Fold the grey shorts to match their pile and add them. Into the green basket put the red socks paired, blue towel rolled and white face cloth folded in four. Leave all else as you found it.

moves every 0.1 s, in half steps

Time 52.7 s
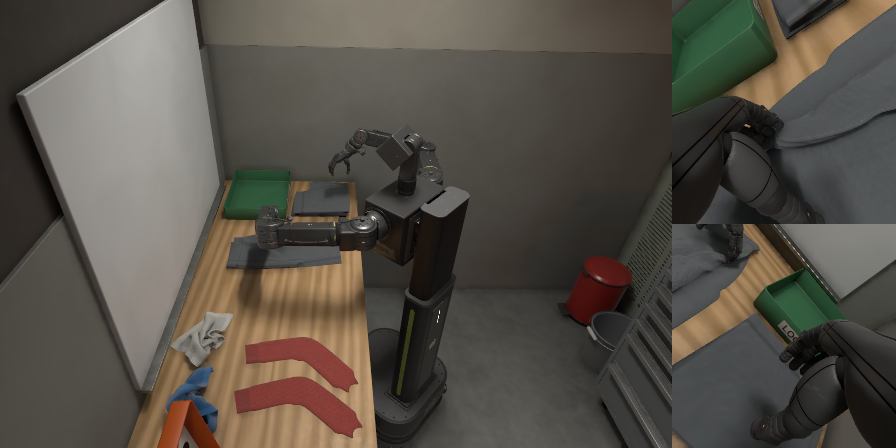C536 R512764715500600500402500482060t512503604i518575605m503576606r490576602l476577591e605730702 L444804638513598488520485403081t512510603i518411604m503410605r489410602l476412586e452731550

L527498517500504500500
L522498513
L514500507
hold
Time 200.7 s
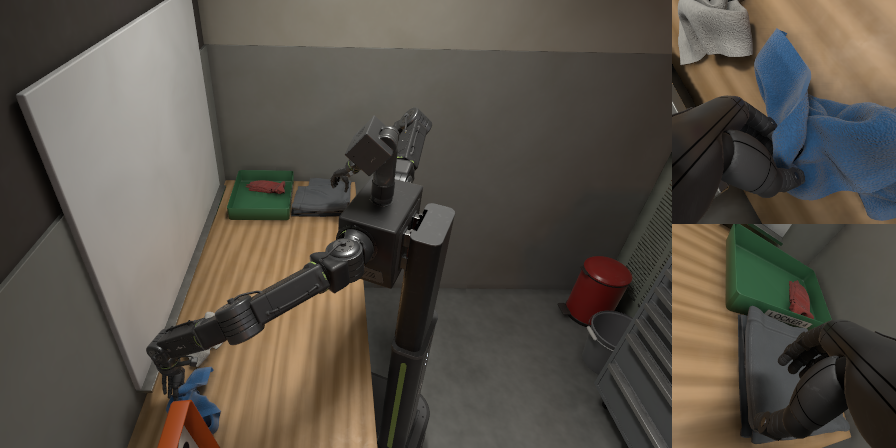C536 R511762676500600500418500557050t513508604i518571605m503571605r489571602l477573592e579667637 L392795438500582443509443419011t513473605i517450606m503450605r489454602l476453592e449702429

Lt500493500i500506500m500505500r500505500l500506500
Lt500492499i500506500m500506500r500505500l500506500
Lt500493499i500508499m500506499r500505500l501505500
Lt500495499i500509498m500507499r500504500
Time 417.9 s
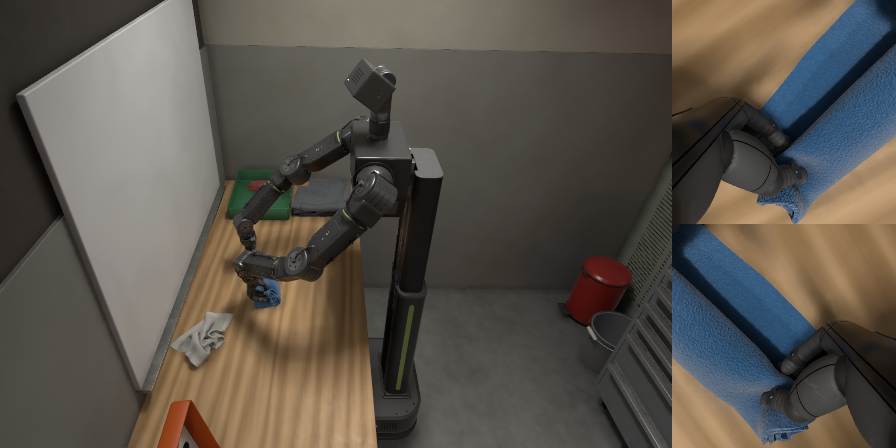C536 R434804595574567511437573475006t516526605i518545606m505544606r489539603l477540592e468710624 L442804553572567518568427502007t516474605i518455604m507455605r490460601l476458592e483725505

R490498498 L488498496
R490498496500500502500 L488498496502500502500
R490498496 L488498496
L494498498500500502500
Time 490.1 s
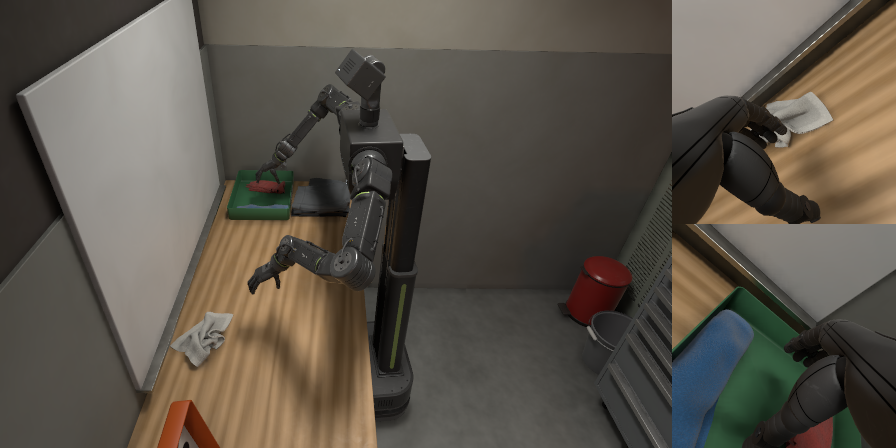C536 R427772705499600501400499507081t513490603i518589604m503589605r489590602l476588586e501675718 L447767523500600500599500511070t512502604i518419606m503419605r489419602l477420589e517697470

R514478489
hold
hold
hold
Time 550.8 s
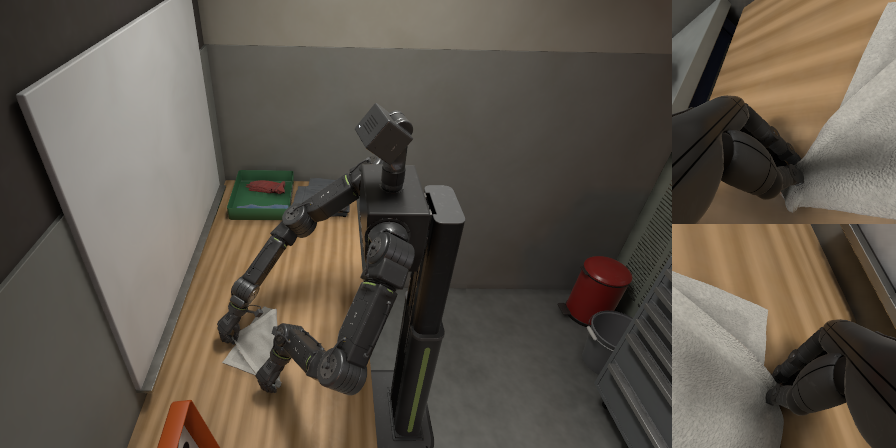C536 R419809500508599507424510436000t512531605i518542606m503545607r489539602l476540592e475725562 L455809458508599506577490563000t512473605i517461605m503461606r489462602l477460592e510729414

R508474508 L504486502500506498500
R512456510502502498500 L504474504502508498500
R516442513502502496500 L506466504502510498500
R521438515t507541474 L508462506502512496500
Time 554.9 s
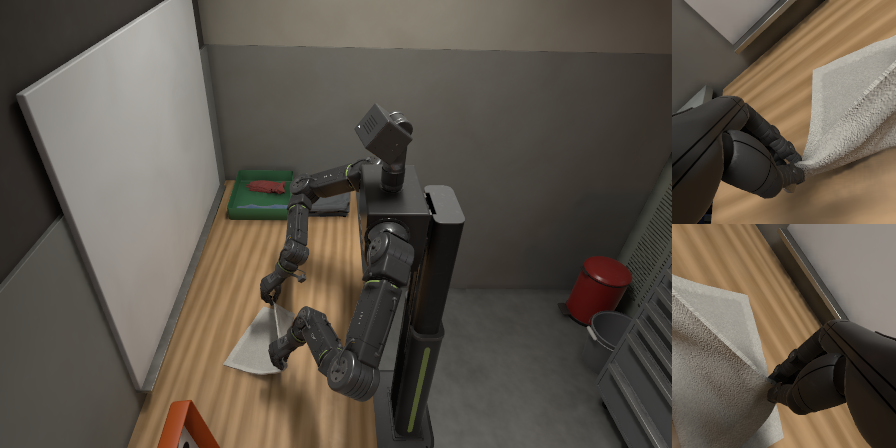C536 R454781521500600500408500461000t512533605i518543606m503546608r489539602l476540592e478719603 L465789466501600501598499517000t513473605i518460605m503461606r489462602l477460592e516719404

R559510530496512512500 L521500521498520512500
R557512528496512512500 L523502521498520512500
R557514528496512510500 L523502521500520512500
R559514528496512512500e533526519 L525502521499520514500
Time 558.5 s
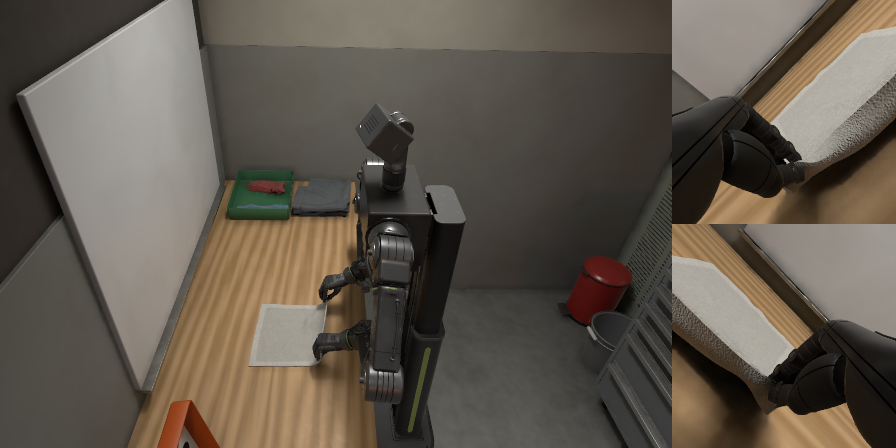C536 R497797540465594494408465483000t511534604i519543606m503546608r489539602l476540592e537743620 L493799483465594505593535486000t513472605i518460605m503461606r489462602l477460592e534733410

R450476502503498486500e488494506 L466460501499488486500e508496496
R448474502503498484500 L462462500499492484500e496496498
R446472502503500484500 L458464500499494484500
R446472502503500482500 L454466500499498482500
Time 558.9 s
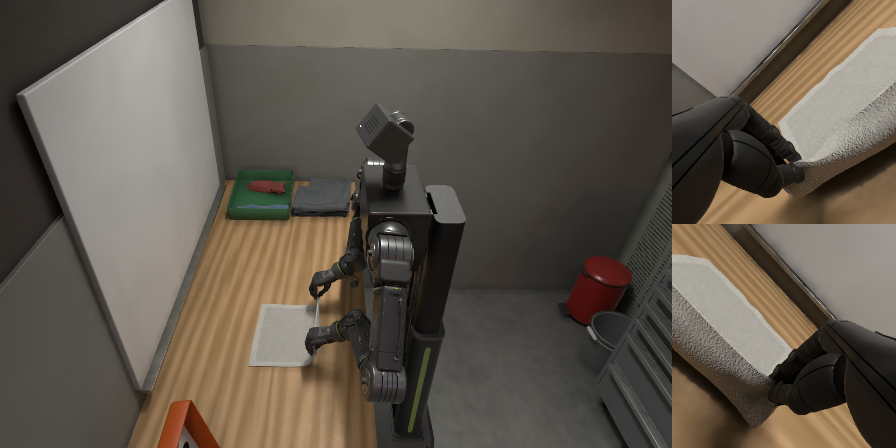C536 R489793540474596495405474482000t511533604i519543606m503546608r489539602l476540592e533742621 L487793483474596502596526491000t513472605i518460605m503461606r489462602l477460592e534732409

R446470502505500482500 L452470500497500480500
R448470502505500480500 L450472500497500480500
R448476502505500478500 L450478500497500480500
R448480500503500478500 L452482500499500478500
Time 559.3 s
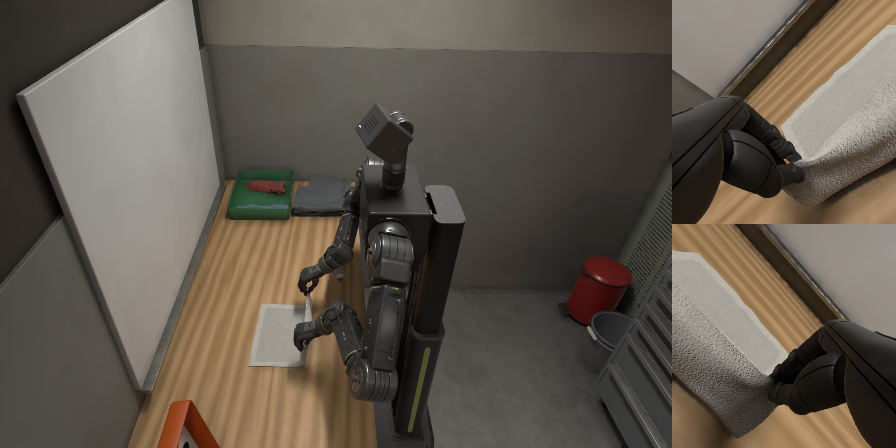C536 R480789540485599497403485482000t511534604i519543606m503546608r489539602l476540592e526742620 L479788483485599501599515491000t513472605i518460605m503461606r489462602l477460592e528731409

R448486500505500476500 L452488500499500474500
R450490498505500472500 L450490500497500472500e444488508
R450492498505500470500 L450492500497500470500e435484511
R448494500505500470500e435488481 L450492500497500470500e435484513
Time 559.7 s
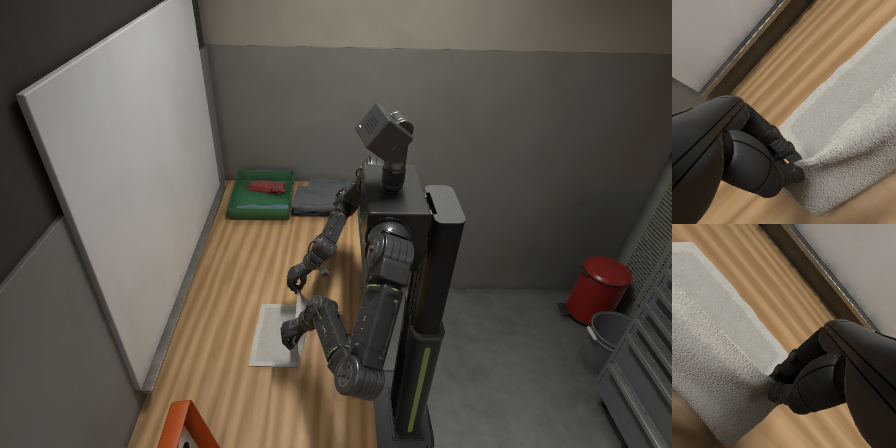C536 R471787540501600500402501482000t512534604i519544606m503546608r489539602l476540592e517741617 L471787483501600499600499491000t513472605i518460605m503461606r489462602l477460592e519729410

R448494498505500470500t507538475e429482481 L450494500497500470500
R450496500505500470500e417466485 L452496500497500470500
R452498498505500470500e417462483 L452498500497500470500
R452502500505500470500e423462481 L454504500497500470500
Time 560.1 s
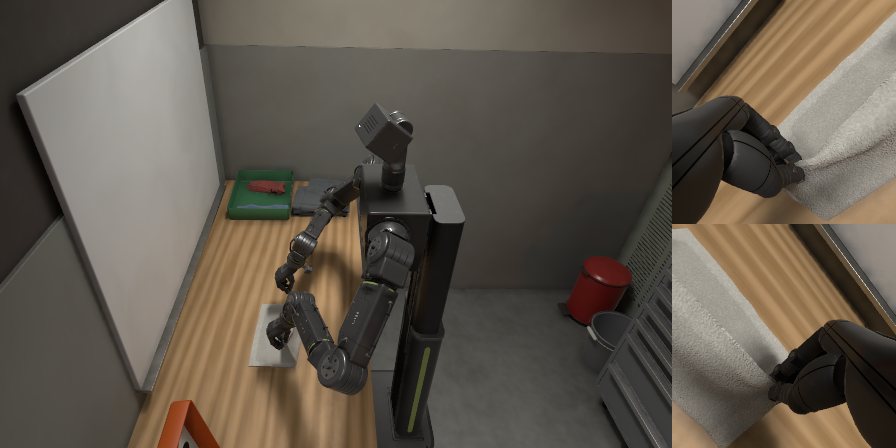C536 R463787540518598503403519482000t512535604i519544606m503546608r489539602l476540592e504737615 L463786483519598498598481491000t513472605i518460605m503461606r489462602l477460592e509727413

R452508500505500468500e429466477 L454508500497500468500e445490528
R452512500505500468500e433466473 L456514500497500470500e439484530
R454518500505500470500t507537476e435466467 L456518500497500470500e435478531
R454522500505500470500e439468464 L456522500497500470500e437476536
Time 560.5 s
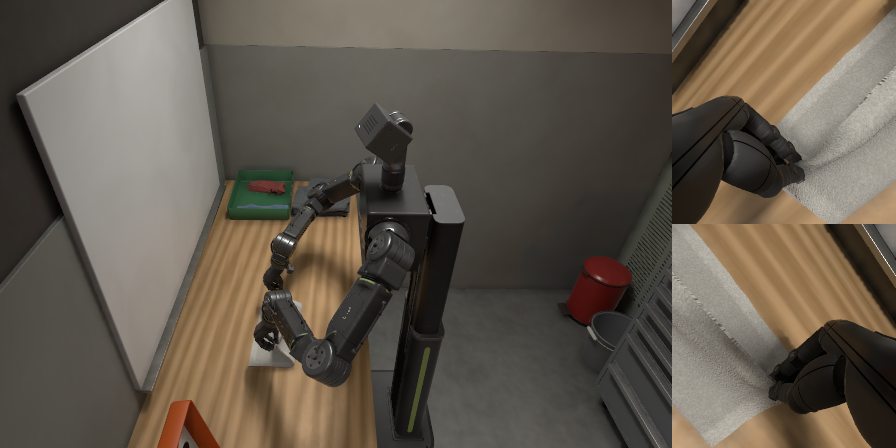C536 R455789540536593507409537483000t512535604i519543606m503545607r489539602l476540592e492731610 L456789483537593496593463492000t514472605i518460605m503461606r489462602l477460592e500725418

R454524500505500472500e442468460 L456524500497498470500e438478540
R454526498505500472500e446470454 L456526500497498472500e440480544
R456528500505504474500e450474452 L456528500499496474500e444482546
R456532500505506476500e456478446 L456532498499496476500e448484550
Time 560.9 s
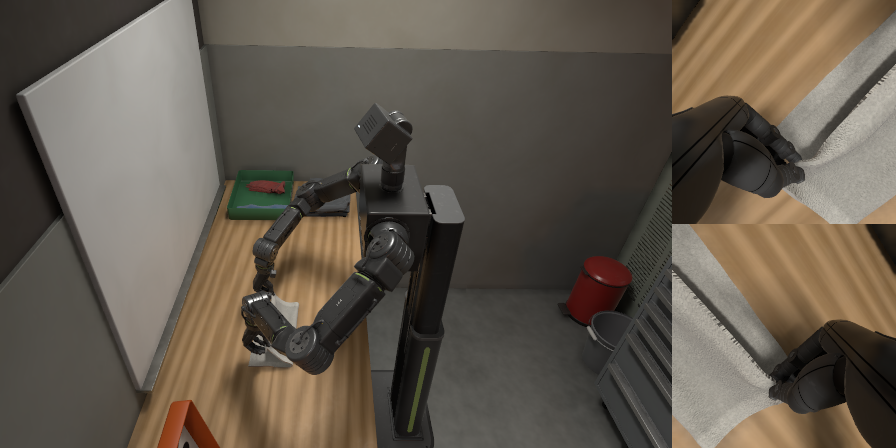C536 R448793540552585509416552484000t512536604i519543606m503544607r489539602l476540592e483726603 L449793483552585496585447493000t514472605i518460605m503461606r489462602l477460592e490722425

R458536500503508478500e460482442 L458538498499496478500e452490556
R460540500503508480500e464486439 L460540498499496482500e460500560
R466540503503508484500e470490441 L466540499499496484500
R472536503502508488500e480498447 L472536499498498488500
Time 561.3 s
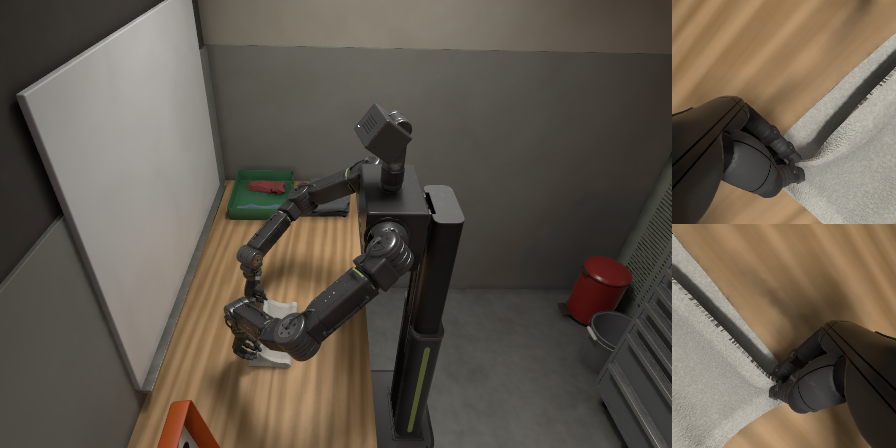C536 R441800540563577508423563489000t512536604i519543606m503544607r489539602l476540592e477723593 L442800482563578497578437496000t514472605i518460605m503461606r489462602l477460592e483721434

R482530503502506492500e490504456 L480530499498498492500
R488524502500506496500 L488524500498500494500
R496514502500502498500 L494514500
hold
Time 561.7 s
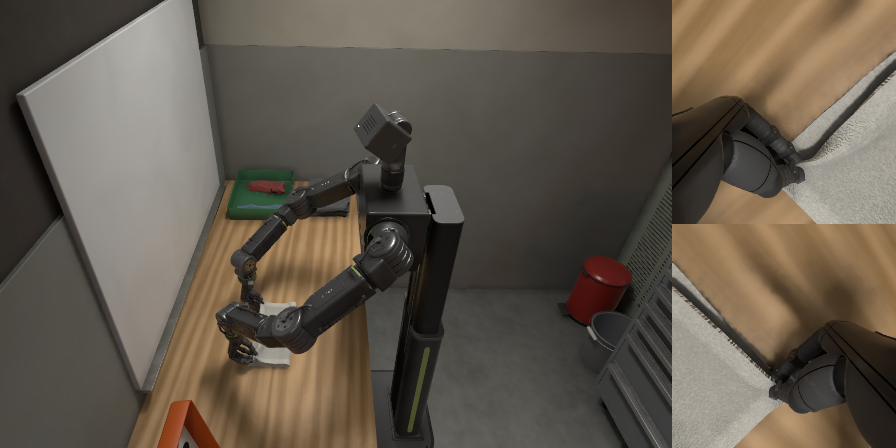C536 R438804540566575506426566492000t512536604i519543606m503544607r489539602l476540592e476724588 L439804482567574496574433496000t514472605i518460605m503461606r489462602l477460592e481723440

R502500500500500500500
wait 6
L504498502
R502498502
hold
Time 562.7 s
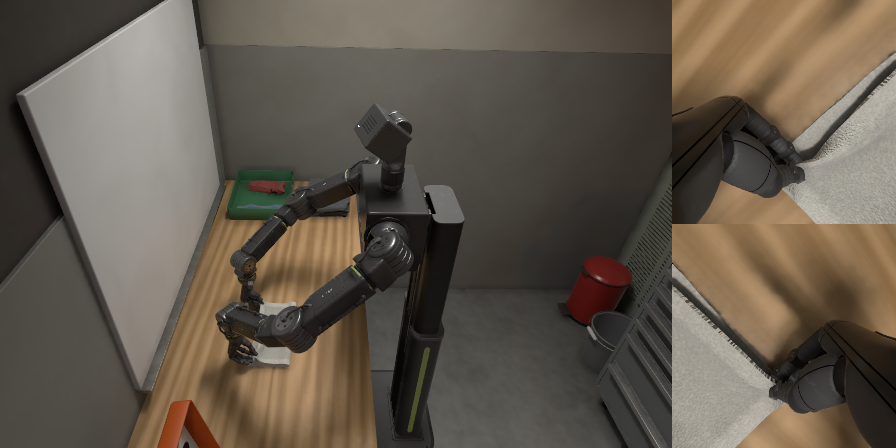C536 R438804540566575506426567492000t512536604i519543606m503544607r489539602l476540592e476724587 L439804482567575496574433496000t514472605i518460605m503461606r489462602l477460592e481723440

L502498500
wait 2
Rt506532480i496478488m501487492r500501500l500501500 Lt504463480i497518490m502510494r500498501l500498500
Rt503516492i498492496m501497496r500507501l499505500 Lt502478490i499506496m501499497r499492501l499493501
Rt501495500i499506499m500507498r500513500l499514501 Lt499498499i500488502m500488500r499485501l499486501
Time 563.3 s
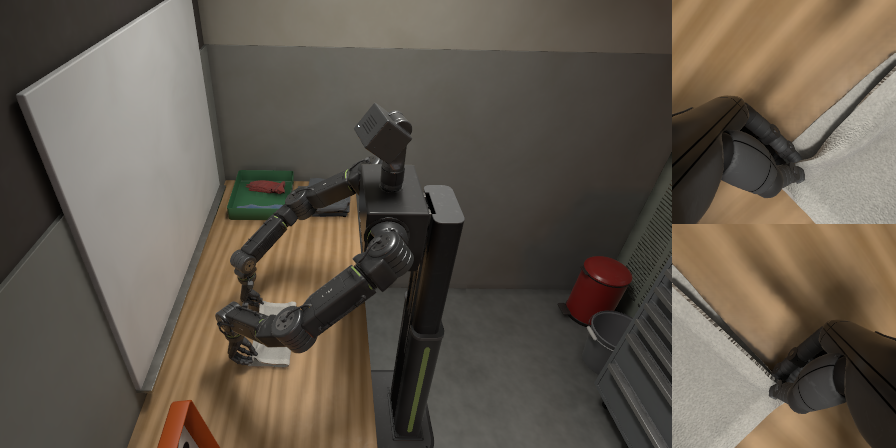C536 R438804540566575506426567492000t512537603i519545606m504546607r489542603l476543592e476724587 L439804482567575496574433496001t514471604i518459605m503458605r489457603l476456592e481723440

Rt500487501i499512500m499510498r500513500l500514500 Lt499505500i500485501m500485500r500487500l500485501
Rt502484501i499512499m499509498r501508499 Lt499507501i499486500m501486500r501493499l501491499
Rm500506500r500506500l501505499 Lt499507501i499492499m501493500r501494499l501495499
Rt500496500i500502499m500502500r500504500l501503500 Lt500503500i500498500m500498500
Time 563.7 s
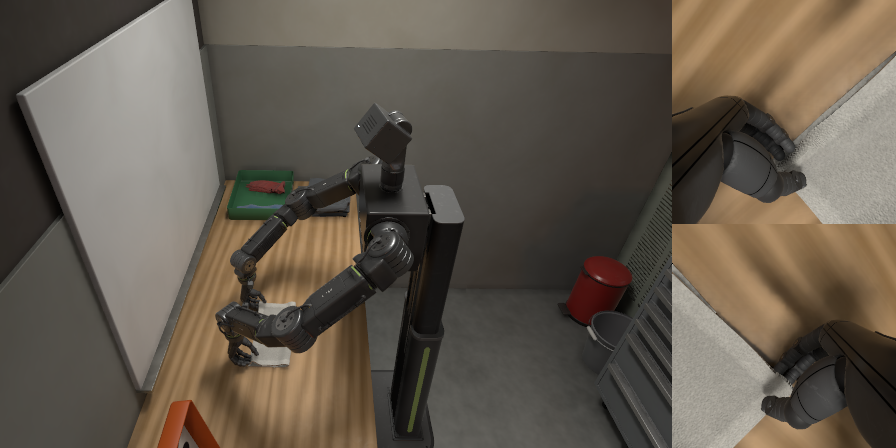C536 R438804540566575506426567492022t513522604i518557605m503556605r490554602l476556592e476724587 L439804482567574496574433496022t513477605i517443605m504443605r489446602l477444592e481723440

Ri500499500 Ll500498500
Li500501500
Rt500501500
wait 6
R498496500 L496496500
R492494500500500502500 L488492500500500502500
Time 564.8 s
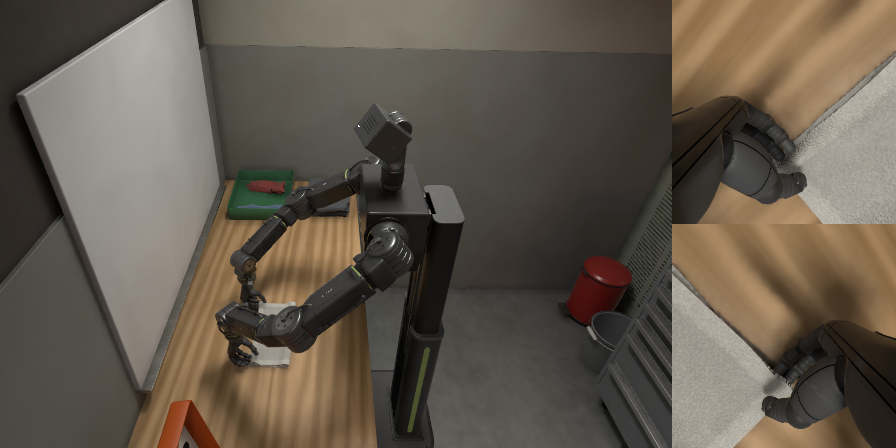C536 R438804540566575506426567492021t513523604i518556605m503556605r489556602l477557592e476724587 L438804482567574496574433496021t513477604i517444605m503444605r489444602l477443592e481723441

R488490500500500504500 L482490499
R486490499 L482490501502500504500
R486490499500500504500 L482490499502500504500
R486490499 L484490499
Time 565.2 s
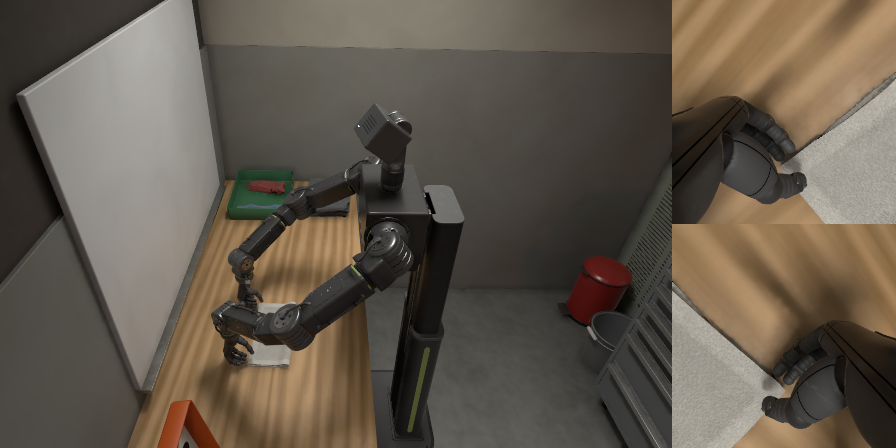C536 R435803540565576506425565492021t513523604i518556605m503556605r489556602l477557592e475723587 L435803482565576497576435496021t513477604i517444605m503444605r489444602l477443592e480722442

R490492498 L488492500500500504500
R496494498500500502500
hold
hold
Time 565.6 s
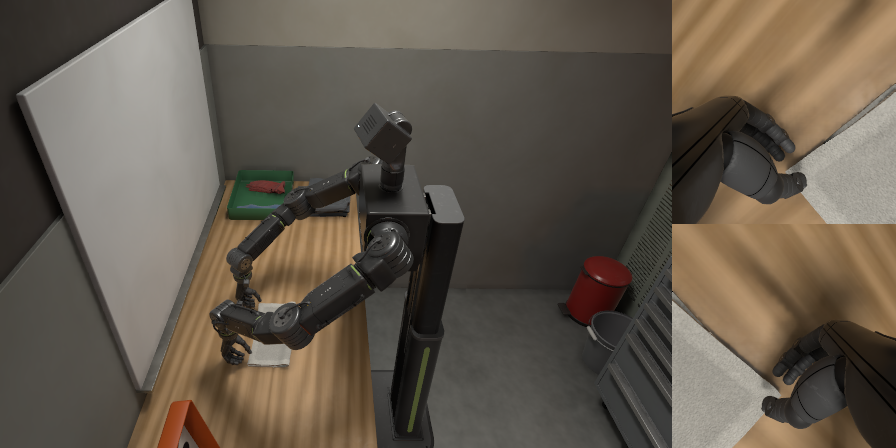C536 R434802540564577506424564492021t513523604i518556605m503556605r489556602l477557592e475723586 L433802482564577497577436496021t513477604i517444605m503444605r489444602l477443592e479722442

hold
R500486502500500508500t500493500i500507500m500506500r500507500l500507500 L500486500500500506500t500505500i500495500m500495500r500495500l500495500
R498472502499500516500 L498474500501500514500
R494458502499500526500 L496458500501500524500
R496450502497498532500 L496448500501500532500t500501500
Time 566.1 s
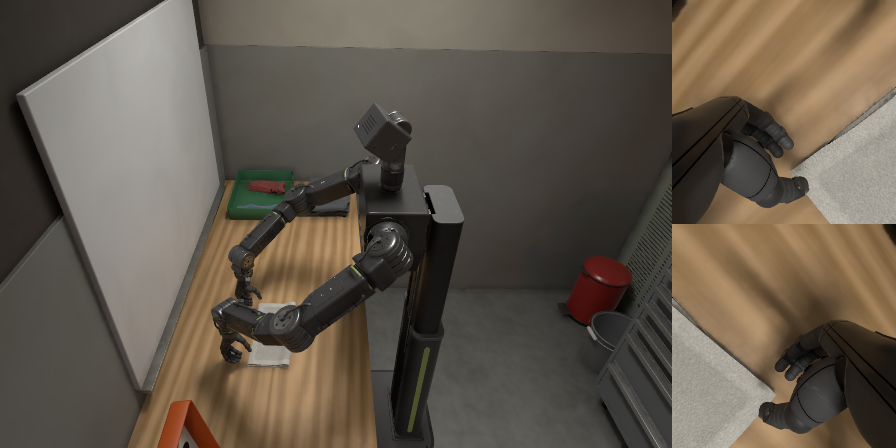C536 R433799540558581506419558492033t513517604i518562605m503562605r489562602l477564592e475721591 L432799482559581497581441496030t513482604i517440605m503439605r489439602l477438592e480720438

R500454502495492532500 L500448500503500532500
R504464502493484528500 L504452496503500528500
R510476502491476524500 L508458490503500524500
R512482502491470522500e510488538 L511460482501500522500
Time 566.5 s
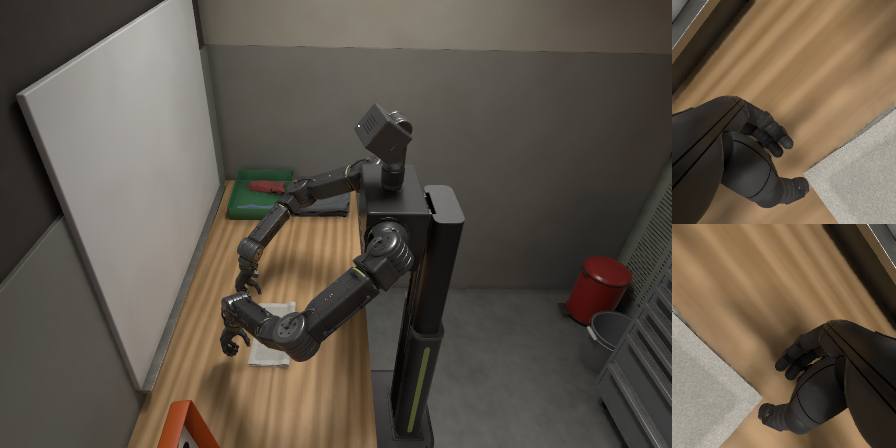C536 R432793540543590507411543484034t513516604i518563605m503562605r489563602l477564592e477719599 L432791482544590498590456495030t513482604i518439605m503439605r489439602l477438592e483717429

R516486505491468520500e512488541 L515464475501500520500
R520486507491468520500 L519466469501500518500e526478451
R524488507491468518500 L523468463501500518500
R526488507491466518500 L524470459501500518500
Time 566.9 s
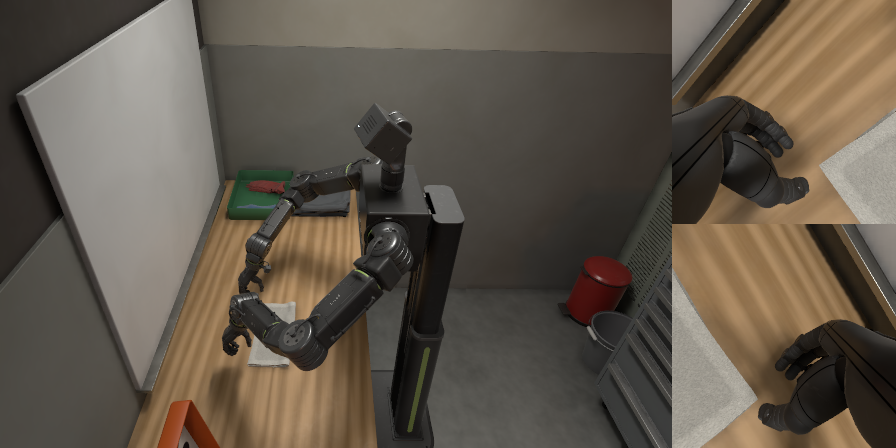C536 R434791541530595509412531465034t513516604i518563605m503562605r489563602l477564592e479717607 L434786477533594498594467495030t513482604i517439605m503439605r489439602l477438592e488714420

R526490507491466518500 L526472455501500518500
R528492507491466520500 L526474455501500518500
R528494507491468520500 L528476455501500518500
R528496507491468520500 L528478457501500518500
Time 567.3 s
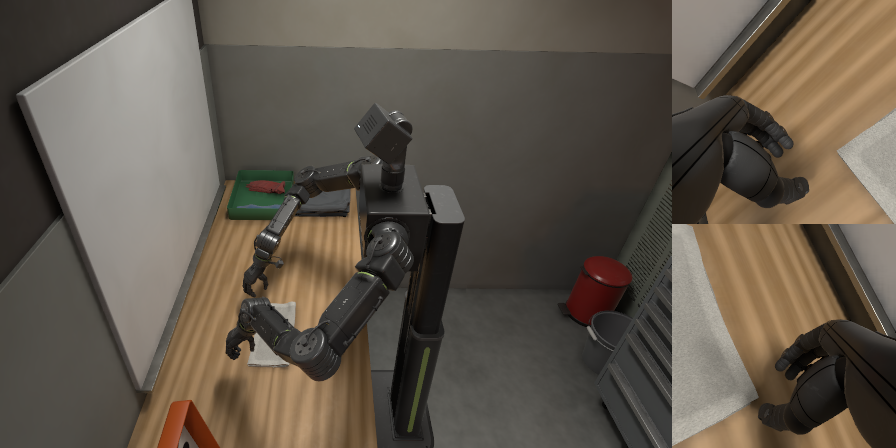C536 R438789542517598509418519447034t513516604i518563605m503562605r489563602l477564592e483716613 L438781469522597499597478495030t513482604i517439605m503439605r489439602l477438592e496711411

R524498505491468518500 L528480459501500516500
R524498505489466514500 L528480461499500514500
R522500505490464510500 L527482463500498510500
R522502505490464506500 L527482465500498508500
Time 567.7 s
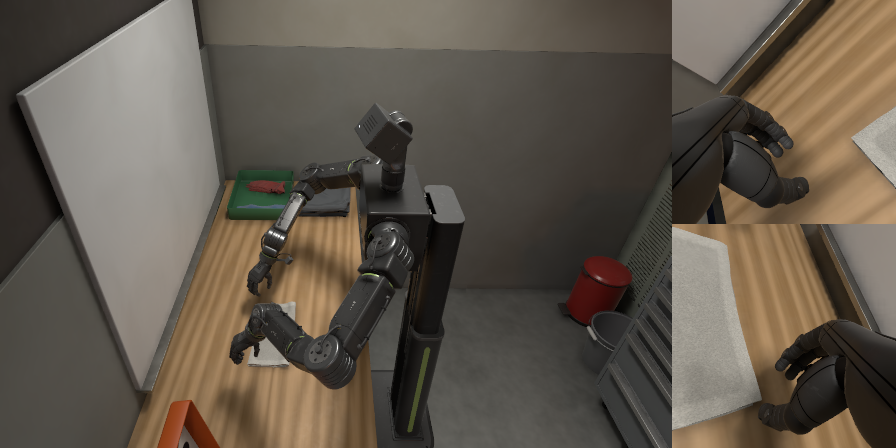C536 R442789542507600506429509430034t513516604i518563605m503562605r489563602l477564592e487715619 L442778462514599499599486495030t513482604i517439605m503439605r489439602l477438592e504708404

R520504505490464506500 L529484465500496506500
R522506505490462504500 L531484467500496506500
R520506505490462504500e490472508 L533484467500496506500
R522508505490462504500e486470503 L535484467500498506500
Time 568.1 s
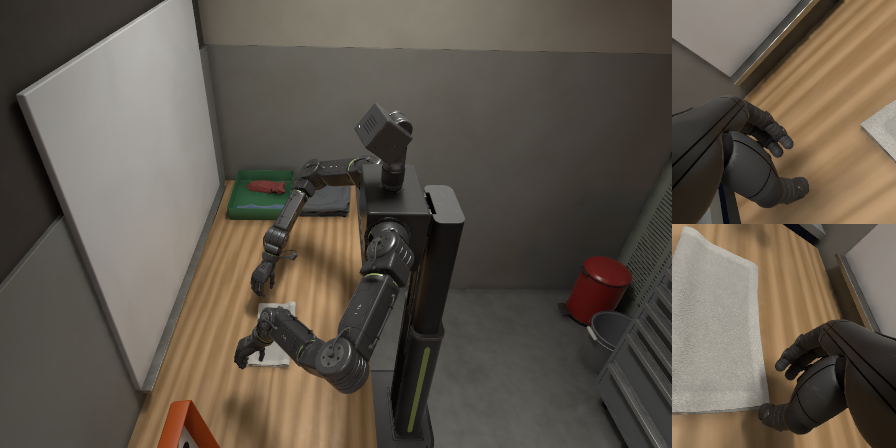C536 R445790543503600501446503416034t513516604i518563605m503562605r489563602l477564592e487712621 L447776456510600500599490497030t513482604i517439605m503439605r489439602l477438592e511704400

R522510503490462504500 L537486465500498506500
R522512505490462504500 L537486465500498506500
R522514505490462506500 L539488466500496506500
R520516505490464506500 L541488468500496506500
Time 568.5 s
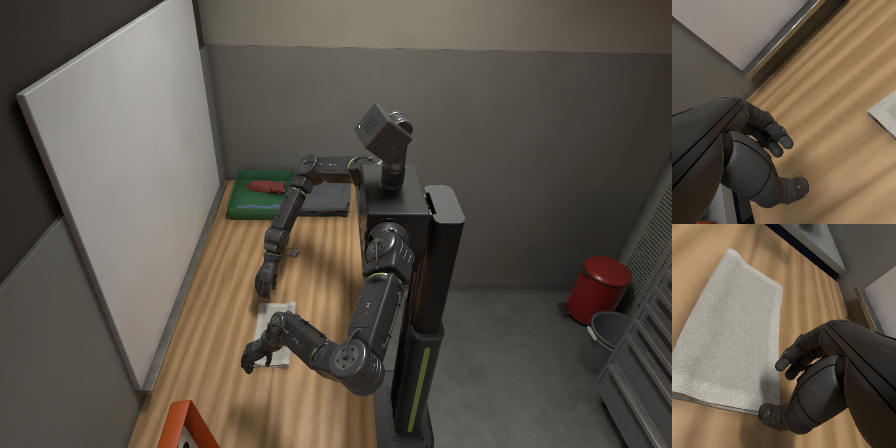C536 R448792543501600496466497406034t513516604i518563605m503562605r489563602l477564592e484708621 L452773451506600500600494499030t513482604i517439605m503439605r489439602l477438592e518700396

R522516503490464506500 L543490468500496506500
R522518503490464504500 L543490468500498506500
R522518503490464504500 L541492470500498506500
R522518503490466504500 L539494474500498504500
